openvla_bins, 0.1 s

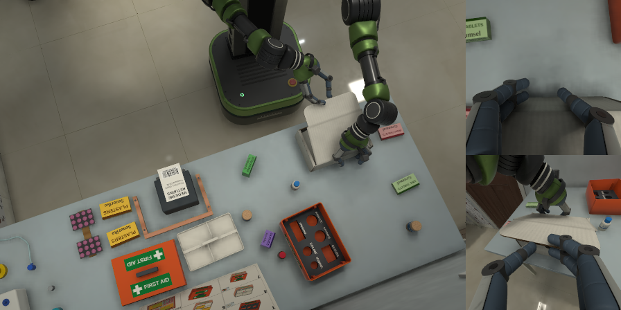R 296 -187 1372, 57 75 33, -76 63 -13, 17, tips 0 -20 146, 12 15 147, -12 15 147. L 399 19 1426, 14 57 81, -97 25 -1, 44, tips 0 31 146, 12 -30 146, -12 -30 147. Base. Camera 2238, 0 -27 -96

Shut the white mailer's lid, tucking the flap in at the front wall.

128 131 133 118 126 129 5 128 129 128 128 128 128 128 128 128 128 128 127 120 131 127 92 128 129 128 128 128 128 128 128 128 128 128 128
